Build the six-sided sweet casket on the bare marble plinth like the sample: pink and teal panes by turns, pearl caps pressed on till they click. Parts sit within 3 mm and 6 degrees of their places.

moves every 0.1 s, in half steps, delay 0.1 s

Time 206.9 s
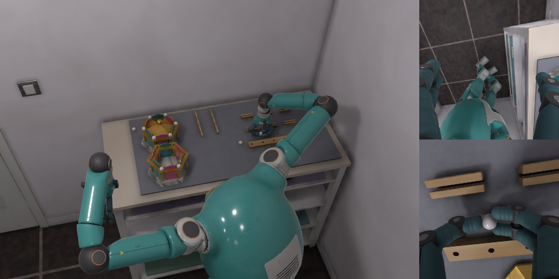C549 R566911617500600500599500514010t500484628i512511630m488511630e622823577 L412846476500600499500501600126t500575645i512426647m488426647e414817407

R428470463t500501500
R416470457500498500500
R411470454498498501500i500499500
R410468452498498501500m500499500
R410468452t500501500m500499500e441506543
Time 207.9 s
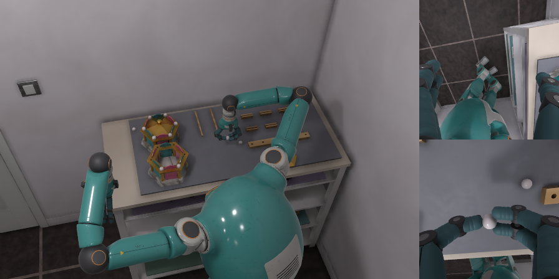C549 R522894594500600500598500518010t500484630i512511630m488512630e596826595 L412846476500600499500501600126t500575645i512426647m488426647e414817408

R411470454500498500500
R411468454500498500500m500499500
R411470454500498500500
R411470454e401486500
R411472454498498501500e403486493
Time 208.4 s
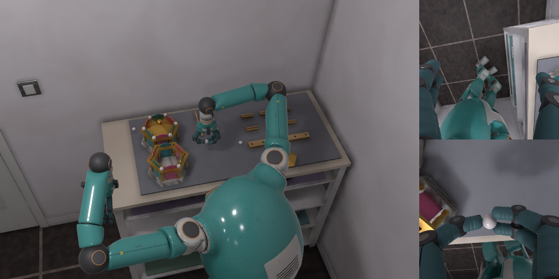C549 R497885581500600500598500520010t500484630i512511630m488512631e570825600 L413846476500600499500501600126t500575645i512426647m488426647e414817408

R413478455499496503500e404488486
R428490461
R444500472
R468518486500500500500
R487530494
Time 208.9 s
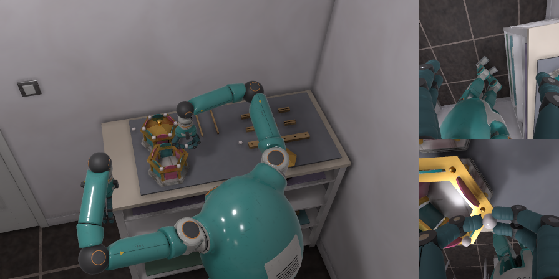C549 R476881570500600500598500522010t500484630i512511630m488512631e547822597 L412847476500600499500501600126t500575645i512426647m488426647e414817407

R497522499
R499508498
hold
hold
R502508499
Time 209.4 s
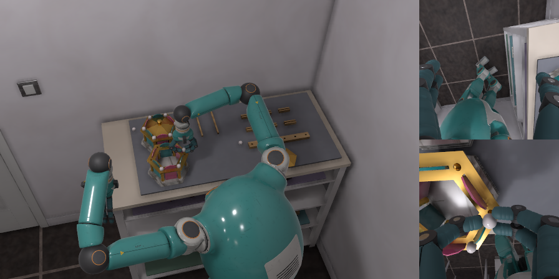C549 R475885569500600500598500522010t500484630i512511630m488512631e544825597 L413846476500600499500501600126t500575645i512426647m488426647e414817407

R504514499502498499500
R504516499
R501514497
R500514500
R500512500
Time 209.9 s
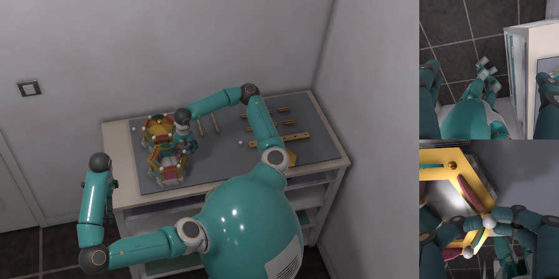C549 R475888569500600501597500522010t500484630i512511630m488512631e544826597 L412846476500600499500501600126t500575645i512426647m488426647e414817407

hold
hold
hold
Rt500500499i500499500
R500502500t500500499i500499500
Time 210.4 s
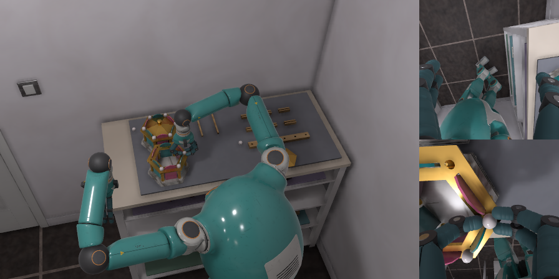C549 R475889568500600500597500522010t500484630i512511631m488512631e544827597 L412846476500600499500501600126t500575645i512426647m488426647e414817407

Rt500498500i500502500m500502500
R500500500t500497500i500503500m500503500
R500490500t500496500i500505500m500505500
R500482500i500505500m500505500
R500478500t500499500
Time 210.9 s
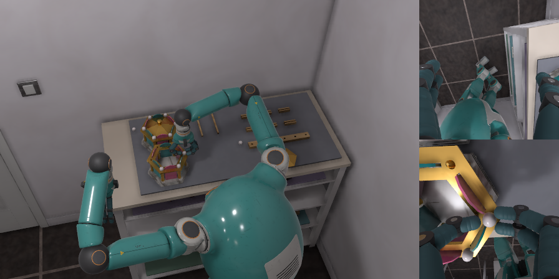C549 R475888568500600500597500522018t500480629i512515631m488515631e544826597 L412846476500600499500501600126t500575645i512426647m488426647e414817407

R499480498
Rt500501500
hold
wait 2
Rt500505500i500495500m500494500
hold
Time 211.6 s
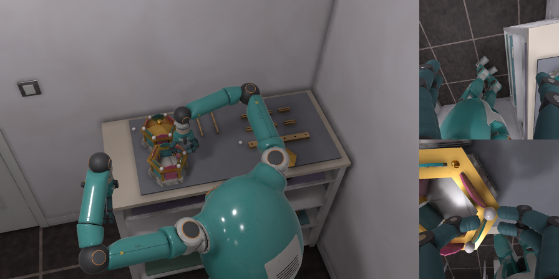C549 R475885568500600500597500522020t500481629i512518631m488518631e544825597 L412846476500600499500501600126t500575645i512426647m488426647e414817407

Rt500505500i500495500
Rt500503500i500496499m500496499
Rt500503501i500497500
Rt500500499i500498499m500498499
Rt500506496i500493497m500493497
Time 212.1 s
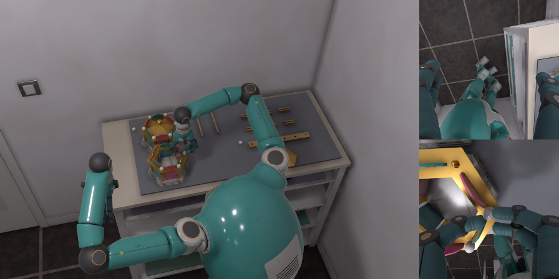C549 R475885568500600500597500522007t500487630i512511630m488511631e544825597 L412846476500600499500501600126t500575645i512426647m488426647e414817407

Rt500502498i500498499m500498499
Rt500506497i500495498m500495498
Rt500499503i500503502m500503502
hold
hold
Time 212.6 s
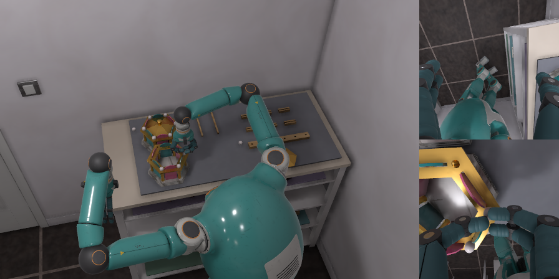C549 R475885568500600500597500522000t500492627i512507629m488507629e544825597 L412846476500600499500501600126t500575645i512426647m488426647e414817407

hold
R500502500t500499500
hold
R500502500
R500504500
